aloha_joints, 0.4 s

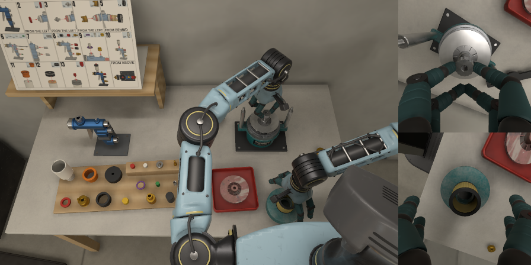R joints 100 24 -108 131 88 -74 76, 280 -35 106, 0 -1 -100, 87 50 0, 112, tips 18 -73 127, 19 72 128, -19 72 128, -19 -72 128. L joints 97 6 -100 56 -79 86 167, 569 30 166, 0 0 -100, -48 88 0, 20, tips 18 18 130, 19 -19 131, -19 -5 127, -19 5 127. Torso joints 650. Base. Camera -10 200 1032, 49 5 -87, 2 -100 -4
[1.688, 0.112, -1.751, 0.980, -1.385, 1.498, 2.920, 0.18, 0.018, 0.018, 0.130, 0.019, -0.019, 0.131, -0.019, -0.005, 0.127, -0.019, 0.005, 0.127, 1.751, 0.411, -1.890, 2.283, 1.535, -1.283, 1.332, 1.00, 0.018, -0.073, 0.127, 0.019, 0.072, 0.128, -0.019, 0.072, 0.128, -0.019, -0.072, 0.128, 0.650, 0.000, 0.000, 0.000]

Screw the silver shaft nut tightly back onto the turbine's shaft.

[1.682, 0.115, -1.755, 0.986, -1.391, 1.487, 2.923, 0.05, 0.018, 0.000, 0.123, 0.020, 0.012, 0.116, -0.019, 0.010, 0.118, -0.019, -0.010, 0.118, 1.751, 0.410, -1.890, 2.283, 1.533, -1.283, 1.330, 1.00, 0.018, -0.073, 0.127, 0.019, 0.073, 0.127, -0.019, 0.072, 0.127, -0.019, -0.072, 0.128, 0.650, 0.000, 0.000, 0.000]
